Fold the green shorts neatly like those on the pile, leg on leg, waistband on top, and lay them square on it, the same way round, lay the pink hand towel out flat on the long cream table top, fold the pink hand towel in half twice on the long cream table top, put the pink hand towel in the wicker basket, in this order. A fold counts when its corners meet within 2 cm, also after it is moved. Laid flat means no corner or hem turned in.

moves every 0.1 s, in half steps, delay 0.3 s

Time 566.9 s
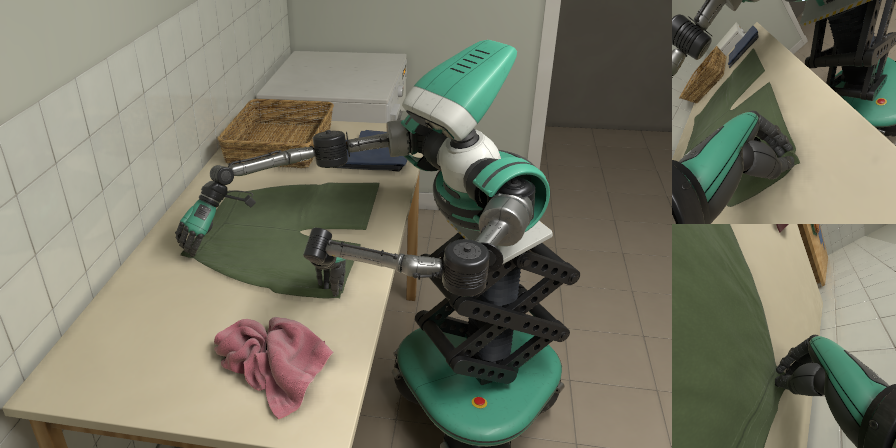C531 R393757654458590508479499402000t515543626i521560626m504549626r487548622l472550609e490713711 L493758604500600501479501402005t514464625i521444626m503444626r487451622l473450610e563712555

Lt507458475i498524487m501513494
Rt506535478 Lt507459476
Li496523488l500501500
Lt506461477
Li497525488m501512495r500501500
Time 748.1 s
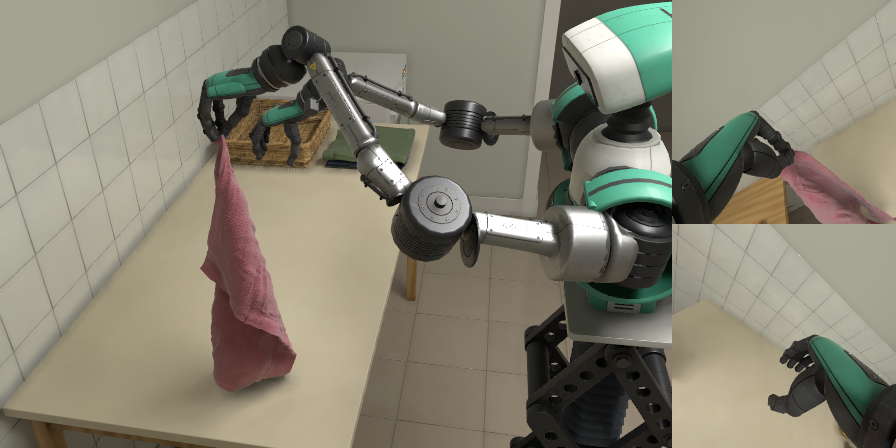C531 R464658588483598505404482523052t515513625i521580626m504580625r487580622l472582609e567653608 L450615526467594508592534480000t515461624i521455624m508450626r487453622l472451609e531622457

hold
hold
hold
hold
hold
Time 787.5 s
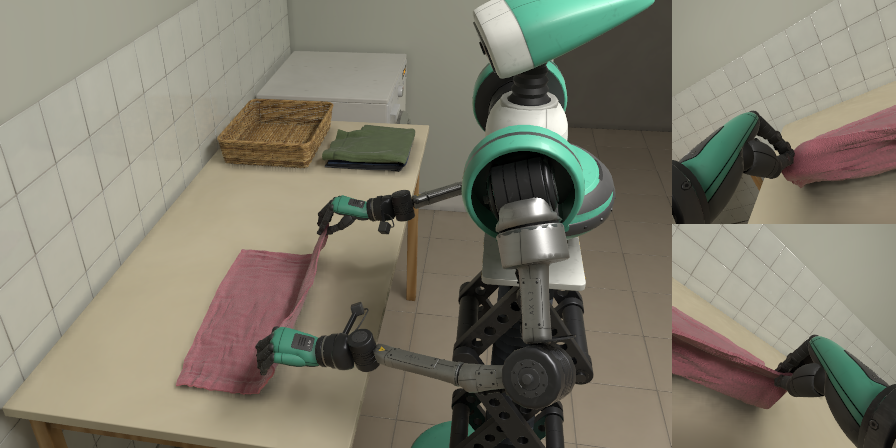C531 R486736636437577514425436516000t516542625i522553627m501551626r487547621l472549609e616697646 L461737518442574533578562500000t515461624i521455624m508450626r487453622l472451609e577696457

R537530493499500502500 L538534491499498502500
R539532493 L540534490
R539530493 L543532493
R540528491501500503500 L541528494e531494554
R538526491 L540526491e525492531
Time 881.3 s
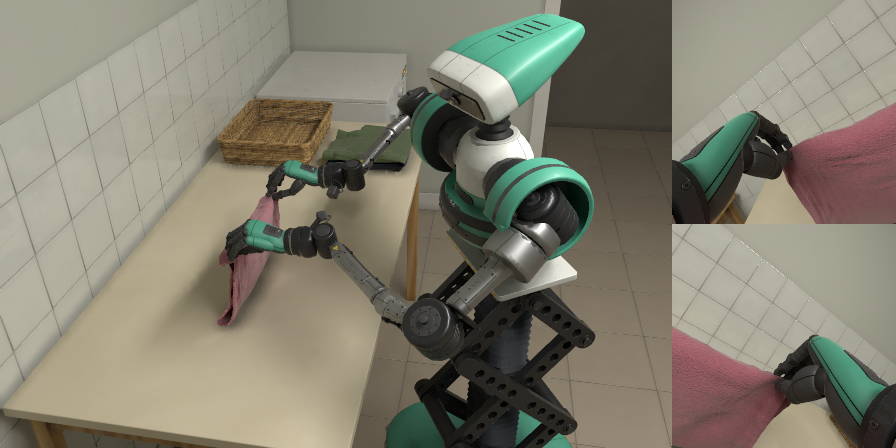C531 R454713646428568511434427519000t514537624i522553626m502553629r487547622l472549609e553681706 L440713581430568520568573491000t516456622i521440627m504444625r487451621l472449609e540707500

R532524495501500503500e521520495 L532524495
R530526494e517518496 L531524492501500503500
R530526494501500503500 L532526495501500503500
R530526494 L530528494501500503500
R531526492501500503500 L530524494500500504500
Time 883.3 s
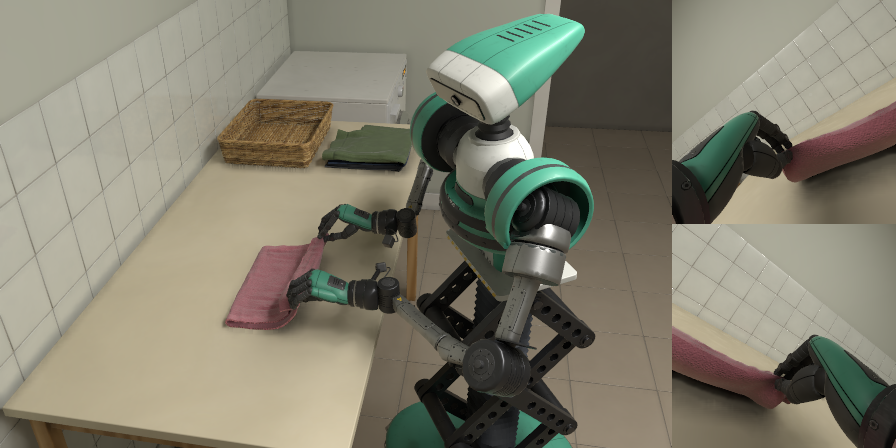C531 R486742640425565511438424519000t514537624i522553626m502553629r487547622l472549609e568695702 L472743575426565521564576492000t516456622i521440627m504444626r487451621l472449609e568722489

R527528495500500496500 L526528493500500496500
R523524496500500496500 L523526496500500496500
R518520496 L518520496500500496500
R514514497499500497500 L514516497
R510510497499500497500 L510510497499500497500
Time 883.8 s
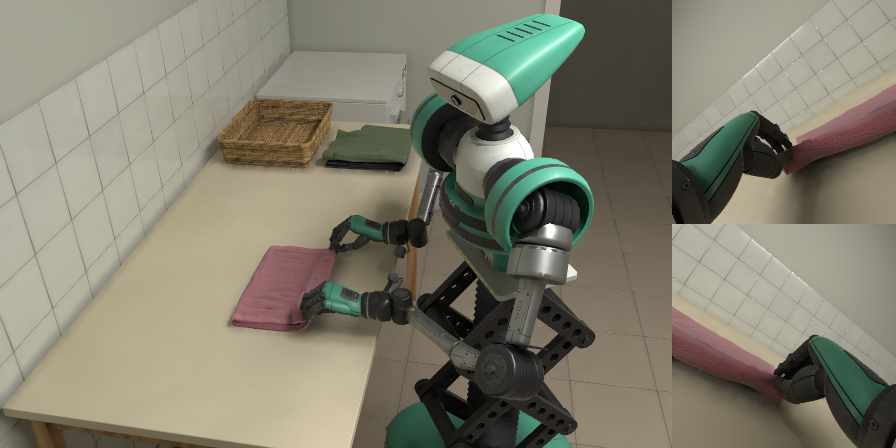C531 R493750638426567511436426519000t514537624i522553626m502553629r487547622l472549609e573699699 L479750573428566520566574491000t516456622i521440627m504444626r487451621l472449609e573724488

hold
L502500501
R500500500
hold
hold
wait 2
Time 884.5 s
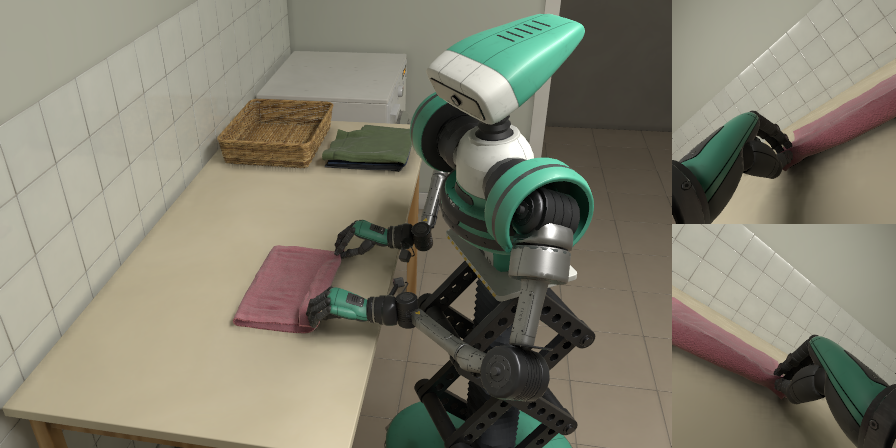C531 R496754637428568511434427519000t514537624i522553626m502553629r487547622l472549609e575700698 L482754573430568520568573491000t516456622i521440627m504444626r487451621l472449609e576724487

R502500501 L501500498
R504500501 L501500496
R504500501 L501500496
R503502503 L501502496
R505502504 L502502494
R505502504500498500500 L504502495
L504500495
hold
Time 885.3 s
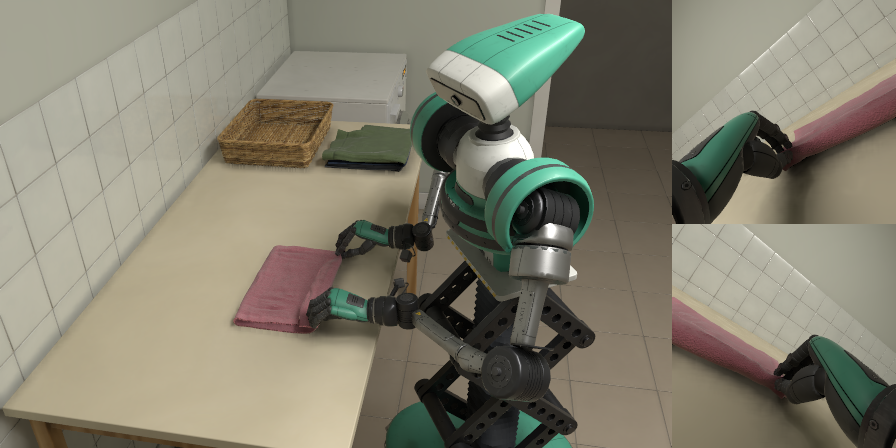C531 R497754638428568511434427519000t514537624i522553626m502553629r487547622l472549609e575700698 L482754572430568520568573491000t516456622i521440627m504444626r487451621l472449609e576724487

R502500501 L500500496499500502500
hold
L501502498500500500500
R501500503
hold
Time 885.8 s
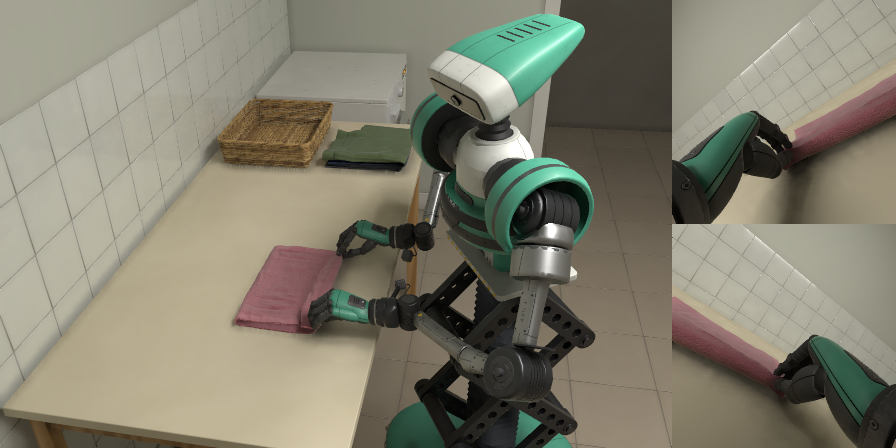C531 R497754638427568510434427519000t514537624i522553626m502553629r487547622l472549609e575699699 L483754571429568520568573491000t516456622i521440627m504444626r487451621l472449609e577723486

hold
hold
Rt506536481i496476489m503485491r500502500l499502501 Lt503472484i498524489m500510494r500498501l500498500
Rt503516492i498494496m502500495r500508500l498511502 L499498497t501492496i499509496m500499498r500490501l497489501
R500498500t501491500i499515500m500516498r498524500l499522501 L499496497t498516502i498491499m500487500r500480501l499480501
Rt500481501i499520500m497519498r499525500l501523500 Lt497525502i498485499m500483500r500478500l500479500
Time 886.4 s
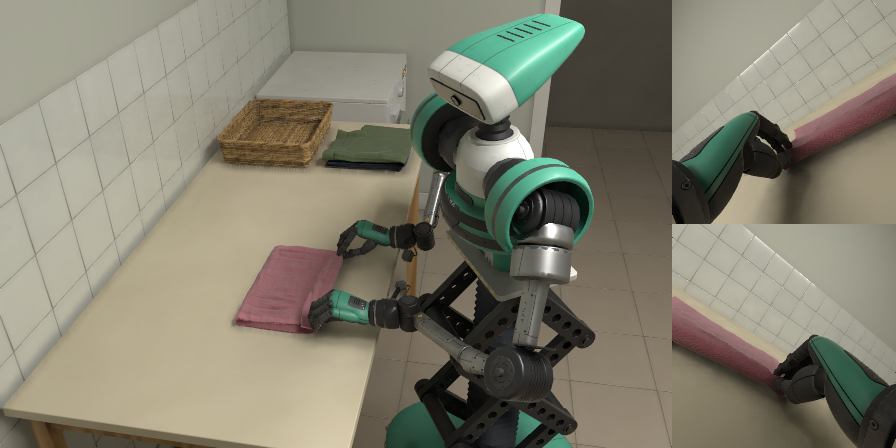C531 R497754638428568510434427519000t514537624i522553626m502553629r487547622l472549609e575699699 L483754571429568520568573491000t517456622i522440627m504444626r487451621l472449609e577723486

Rt501477502i499520499m499518498r501518500 Lt497528502i498483499m500483500l502486499
Rt500485501m500510499r502508499l502508499 L501500503t499515501i499491500m500491500r500492499l502492499
Rt500495500i500504499m500503499l501504499 Lt500505500m500498500
Rt500500499 Lt500499500i500501500
Ri500499500r500501500
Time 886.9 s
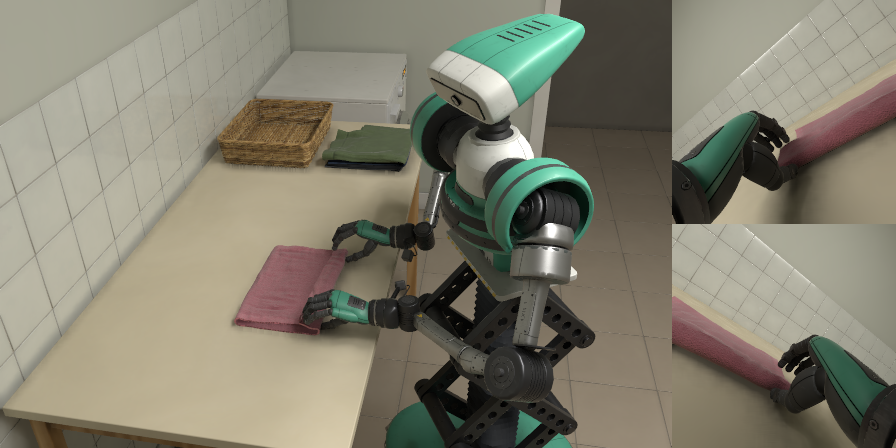C531 R497754638428568510434427519039t515520625i521574626m504574625r487574622l472574610e575699699 L483754571429568520568573491041t515481624i521425625m504425625r487427622l472425610e577723486

Rt500501500
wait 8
R502500501
R504498500 L503500497
R507498498 L508498496e499494491
R509498499 L510498497
R513498499 L511498498
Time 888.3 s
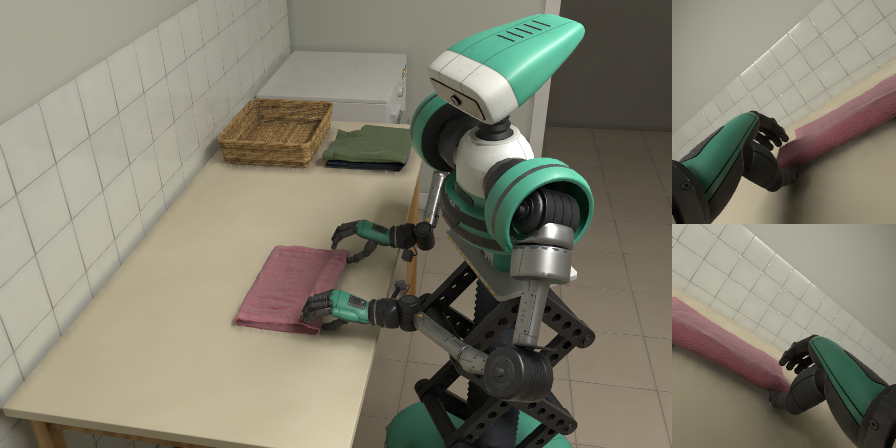C531 R498754638428568510434427519042t515519624i521575625m504575625r488576621l473577609e575699699 L483754571429568520568573491041t515481624i521425625m504425625r487425621l473423609e577723486

R515498499 L514498497
R515498499 L515498495
R515498499 L515498495
R513498499 L512498496
R511500498 L510498497
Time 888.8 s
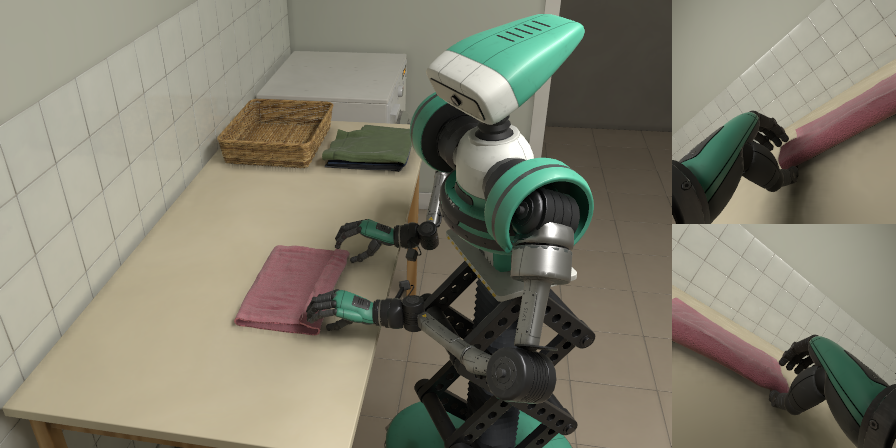C531 R500754638428568510434427519042t515519624i521575625m504575625r488576621l473577609e576698699 L486754570429568520568573491041t515481624i521425625m504425625r487425621l473423609e578722484

R509500499 L508498496
L505500498
R503498499 L503500499
hold
R500500500
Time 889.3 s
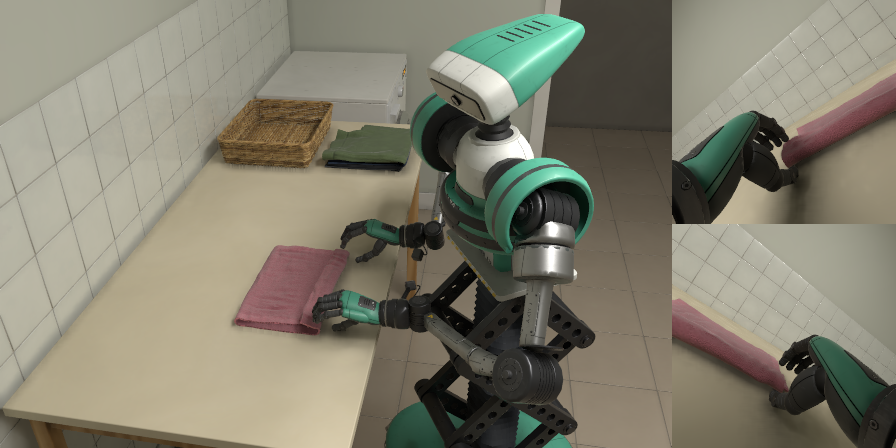C531 R504753638428568510434427519042t515519624i521575625m504575625r488576621l473577609e577697699 L489753569429568520568573491041t515481624i521425625m504425625r487425621l473423609e580722483

hold
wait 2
R500500496 L499500497 B499499500
R496500492 L498500493 B498497500
R497500490 L496498488 B497495500
R496500488 L496498488 B496494500
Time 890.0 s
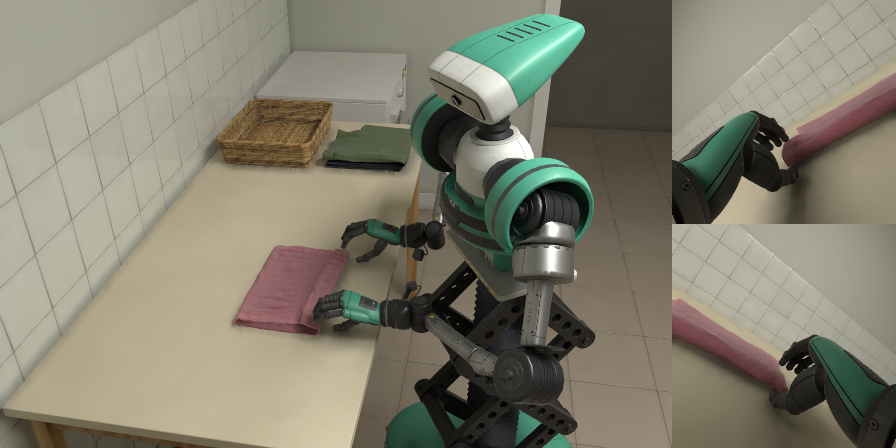C531 R504753638428568510434427519042t515519624i521575625m504575625r488576621l473577609e577697699 L489753569429568520568573491041t515481624i521425625m504425625r487425621l473423609e580722483

R496498483 L495498485 B495493501
R494498481 L493498478 B494491501
R493498478 L492500476 B493490500
R492500476 L492500476 B493489500
R493500474 L493498474 B492488500
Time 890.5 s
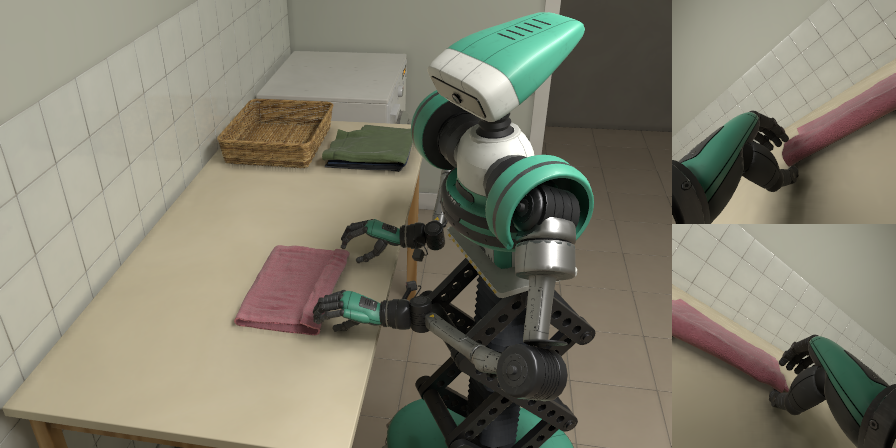C531 R504753637428568510434427519042t515519624i521575625m504575625r488576621l473577609e580701700 L489753568429568520568573491041t515481624i521425625m504425625r487425621l473423609e582720484

R492500471 L491498473500502500500 B492487501
R492500471 L491500473 B491487501
R492500471 L490500470 B491487501
R490500470 L490500469 B491486500
R490498469 L492500469e499482485 B492486500
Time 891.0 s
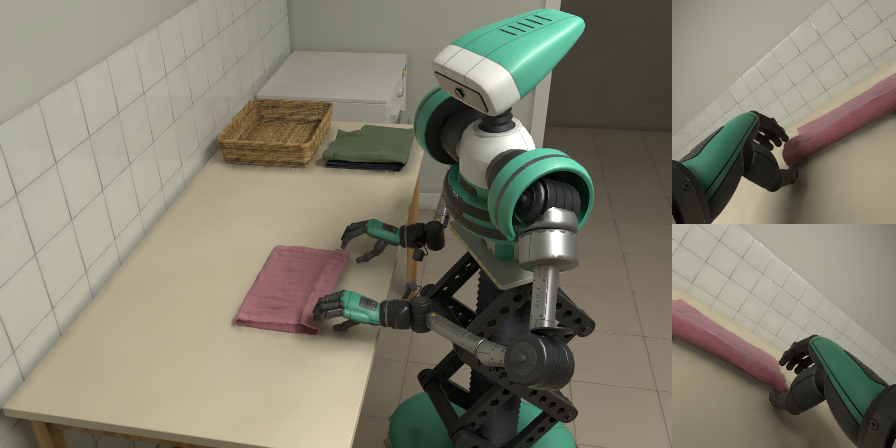C531 R504753637428568510434427519042t515519624i521575625m504575625r488576621l473577609e584708702 L489753568429568520568573490041t515481624i521425625m504425625r487425621l473423609e586717487

R490498470 L492500471 B492487500
R491500473e496524477 L490498470 B492488501
R493500472e495522479 L492500471 B492488501
R493500474e498522478 L493500474 B492488500
R493500478e500518478 L493498478 B493489500
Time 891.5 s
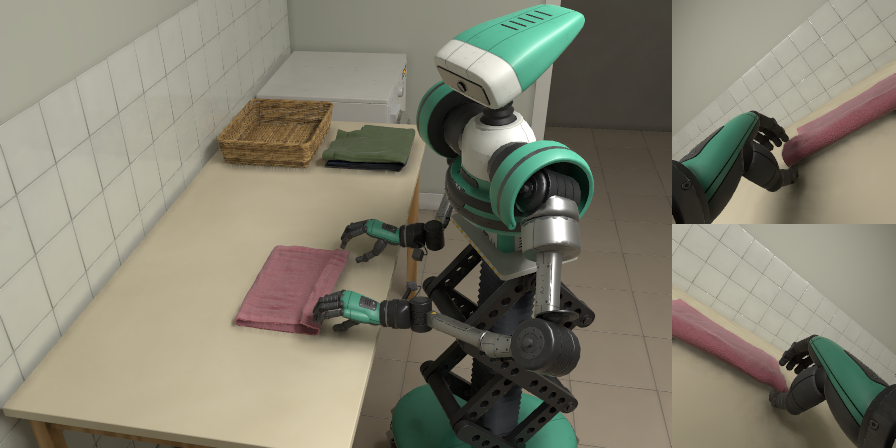C531 R504753637428568510434427519042t515519624i521575625m504575625r488576621l473577609e587715704 L489753569429568520568573490041t515481624i521425625m504425625r487425621l473423609e589713491

R494498481e498516482 L492498482 B494491500
R494498483e497512484 L494498483 B495492501
R496500483500502500500e499512485 L496500483 B496494500
R496500488 L496500488 B497495500
R498500493 L496500492 B497497500
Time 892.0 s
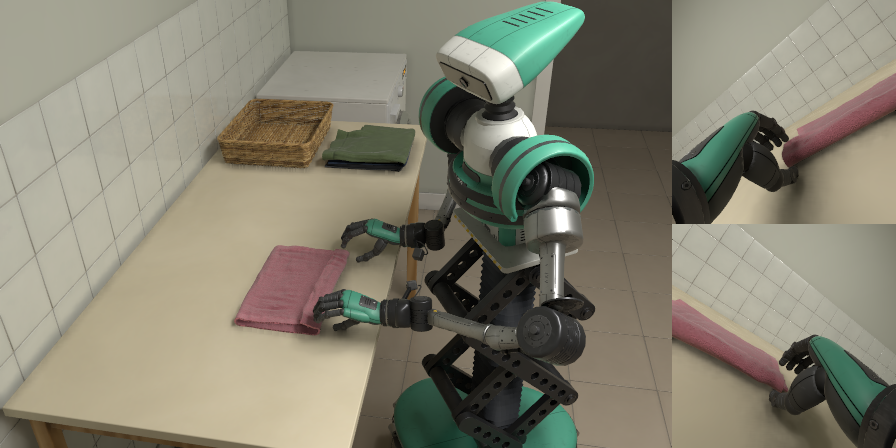C531 R504753638427568510434427519042t515519624i521575625m504575625r488576621l473577609e589720705 L489753569429568520568573491041t515481624i521425625m504425625r487425621l473423609e593710496

R500500496 L498500495 B498498500
L501500498
hold
hold
hold
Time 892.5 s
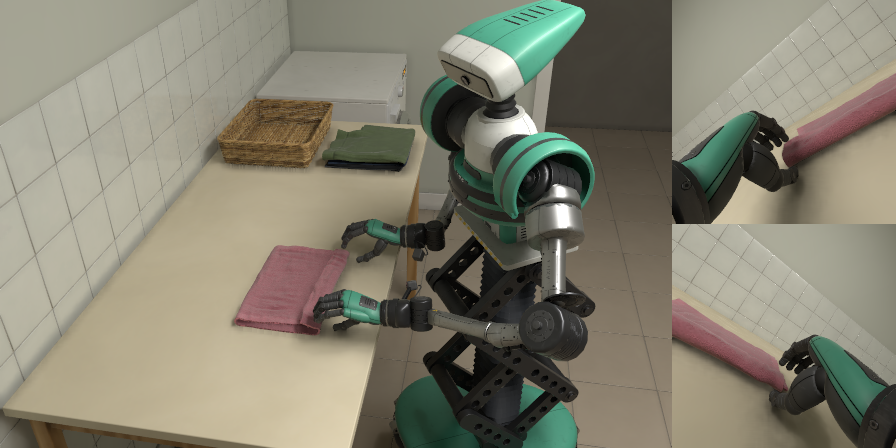C531 R504753638427568511434427519042t515519624i521575625m504575625r488576621l473577609e590723705 L489753569429568520568573491041t515481624i521425625m504425625r487425621l473423609e594709498

hold
R500494500498500499500 L499494502501500498500
R497488501 L497488503
R497480503496500499500 L492480504503500497500
R494476504493500495500 L489476507504500495500
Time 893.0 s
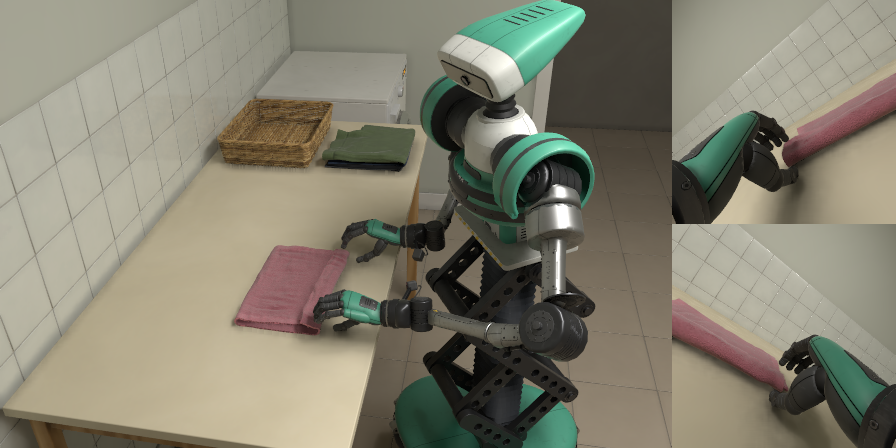C531 R504753638428568510434427519042t515519624i521575625m504575625r488576621l473577609e590723705 L489753569430568520568573491041t515481624i521425625m504425625r487425621l473423609e594709498

R488472504491500495500 L484470513505500493500
R483470504491498496500 L478468518507502492500
R478474507489498496500 L473474520508502490500
R474480507489500494500 L470482523509500488500
R469490508493500491500 L469490527504500489500
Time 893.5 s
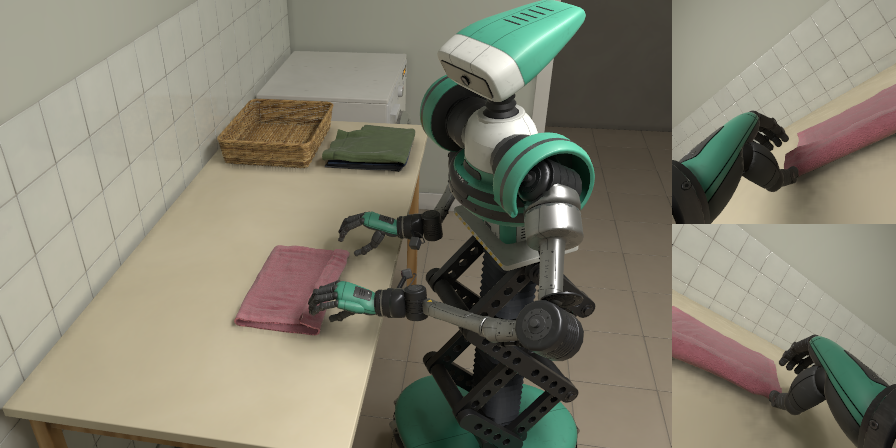C531 R502747638430571506432430523042t515519624i521575625m504575625r488576621l473577609e589721707 L486747571433570523571570493041t515481624i521425625m504425625r487425621l473423609e592708497

R467496507495498490500 L467496526500502489500
R464500506497498490500 L467500526498502489500e450492513
R462500505497498490500 L468500529498502489500e449492515
R462502505497498490500 L468502529497502490500e452496518
R462504505500498489500 L468504529497502490500e454496519
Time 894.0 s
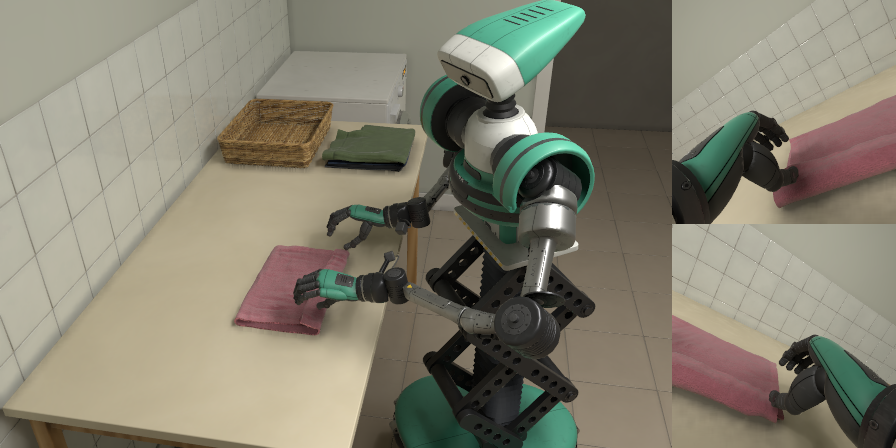C531 R495744640435576500427438527042t515519624i521575625m504575625r488576621l473577609e586721709 L478744578441576527578562495041t515481624i521425625m504425625r487425621l473423609e582707499

R462506505498498489500 L467504526498502489500
R462508505497498486500 L466508523497502486500
R464514506497498486500 L469516520497502486500
R469522503498498489500e472502500 L473522515499502487500
R480526503498498489500e478500500 L479524509498502489500
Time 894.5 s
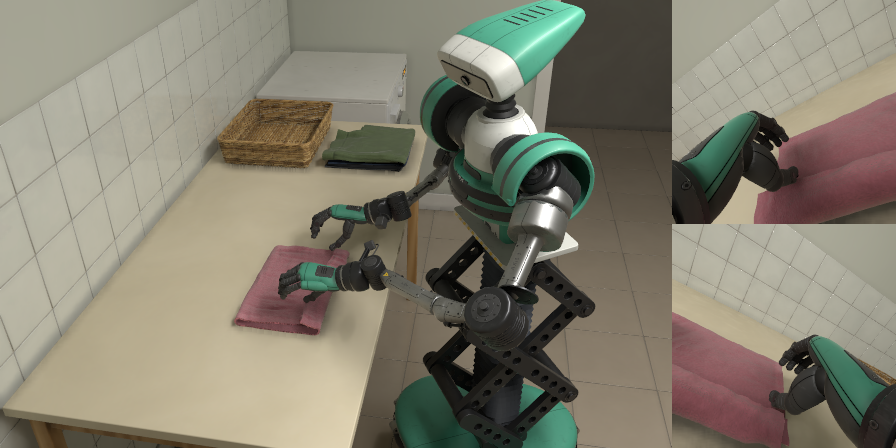C531 R484746641444582497420446527042t515519624i521575625m504575625r488576621l473577609e580723708 L470746586450583526584554491041t515481624i521425625m504425625r487425621l473423609e569706504

R487524501499498491500 L485522505498500493500
R493518502498498495500 L494520504498500493500
R498514499500498496500 L499514502
R500508500 L499506502
L500502500
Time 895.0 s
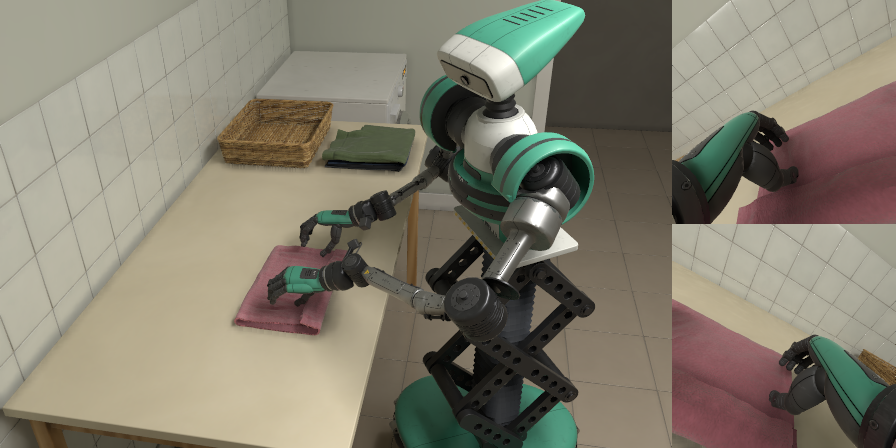C531 R478752642452588494414455526042t515519624i521575625m504575625r488576621l473578609e574724707 L464752589459588525589545489041t515481624i521425625m504425625r487425621l473423609e561704510

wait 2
R504500500 L503500497
R508500496 L506500496
R511498493499502502500 L510498495
R514498492 L513498494
R516498491499500502500 L518500492501500503500
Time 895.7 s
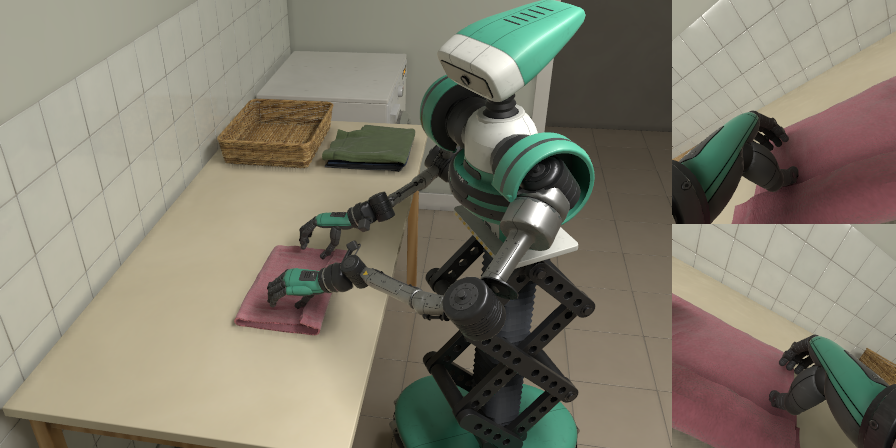C531 R478754642454589494414457526042t515519624i521575625m504575625r488576621l473578609e574724707 L464754589460588524589543489041t515481624i521425625m504425625r487425621l473423609e560704510

R519498490 L519500488
R521500491501500503500 L521500491
R521500491 L521500489501500503500
R519500488499502502500 L521500491
R519498488499502502500 L519500488499500502500e516496487
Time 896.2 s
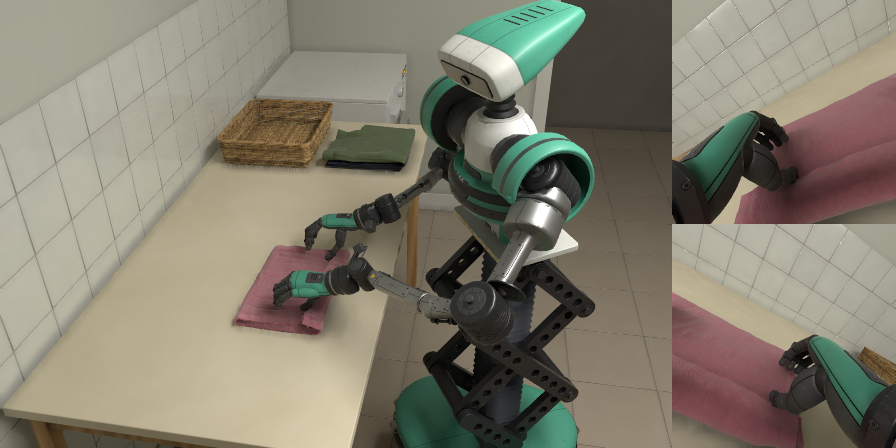C531 R483753639453588494414456526042t515519624i521575625m504575625r488576621l473578609e577725706 L469753586459588525589545489041t515481624i521425625m504425625r487425621l473423609e565705507

R521498489501500503500 L519498490499500502500e514494486
R521500491501500503500 L519500488501500503500
R518502492 L518500492
R514500492499500502500 L515500493
R511500493 L510500495t500501500
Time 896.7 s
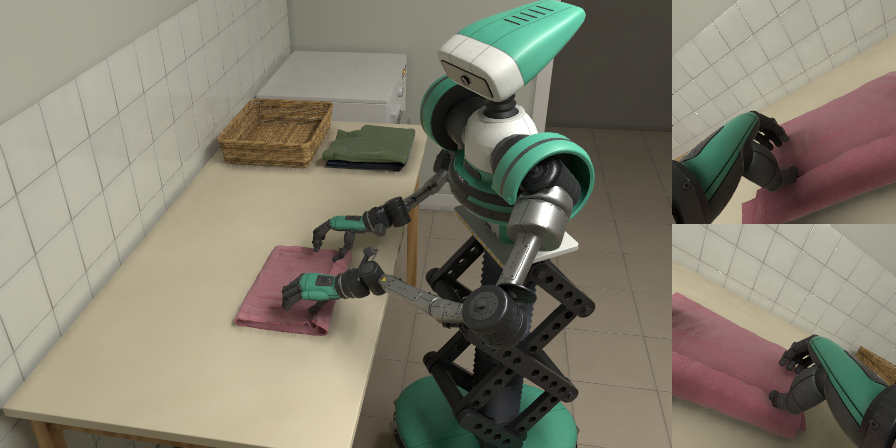C531 R487753637451587495416454527042t515519624i521575625m504575625r488576621l473578609e580725704 L473753584457587525588546489041t515481624i521425625m504425625r487425621l473423609e569705504

R508500496 L508500495499500502500
hold
hold
R500500500
hold
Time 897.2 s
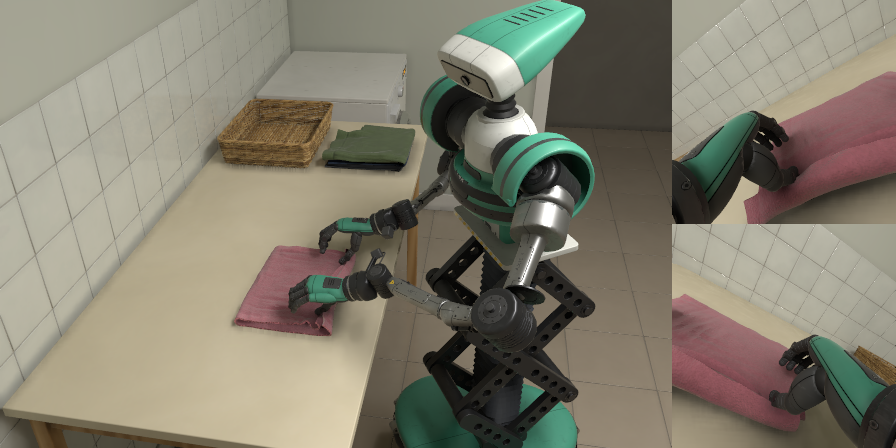C531 R491753635449586495416452527042t515519624i521575625m504575625r488576621l473578609e582725704 L477753582456586525587548489041t515481624i521425625m504425625r487425621l473423609e572705502

hold
hold
hold
L499500502
hold
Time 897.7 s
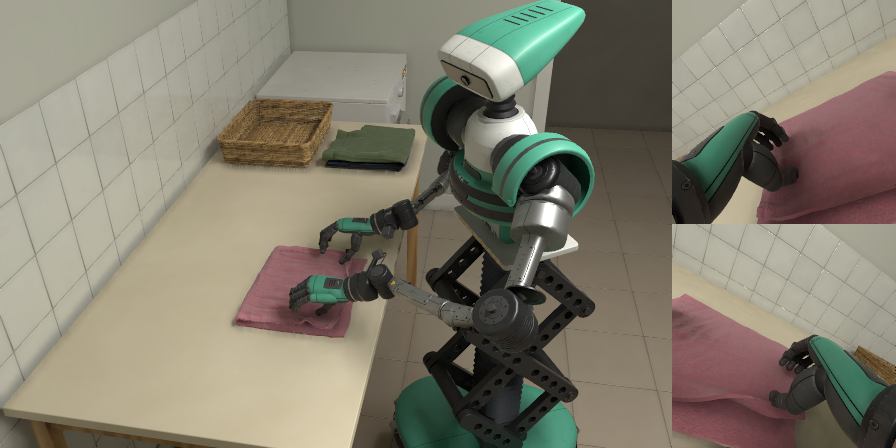C531 R491753635450586495416453527042t515519624i521575625m504575625r488576621l473577609e582725704 L477753582456586525587548489042t515482624i521425625m504425625r487425621l473423609e573705502

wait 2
R501494498t500504500i500496500m500496500r500496500l500496500 L503500499
R501490498t501510498i500495499m500498499r500495500l500495500 L506498496
R500484500501500498500t500502500i500498500m500499500r500499500l500499500 L509498493501498503500
R501478498500500496500t500504499i500498500m500499500r500497500l500497500e490500503 L512498492502498505500
R501476496498498493500t501515496i500491498m500495499r500496500l500496500 L519498488502498507500
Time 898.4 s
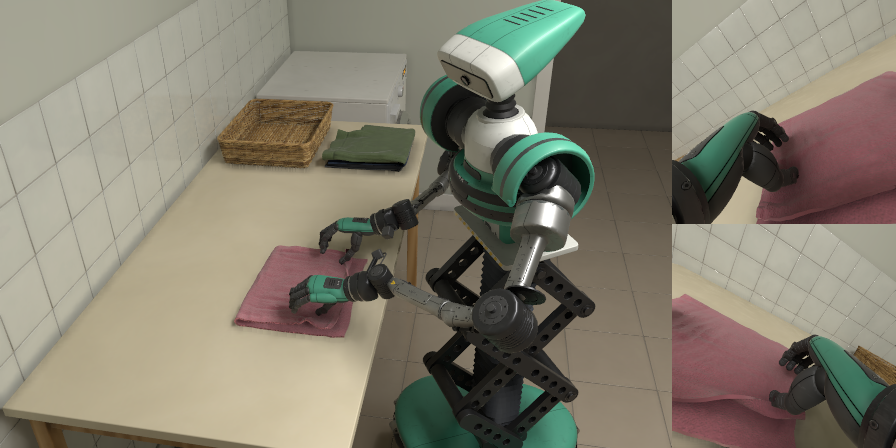C531 R491753635450586495416453527040t515519624i521574625m504575625r488575621l473577609e582726704 L477753582456586525587548489042t515482624i521425625m504425625r487425621l473423609e573705502

R502476494499498491500t500499500i500500501m500501500r500499500l500499500 L525498484502498507500
R504482489500498489500i500502501m500499501 L526498482501498509500
R508492484499498487500 L524496481500500511500
R512498479499498485500l500501500 L521498484501500509500
R514500475499498485500 L518498487499498508500
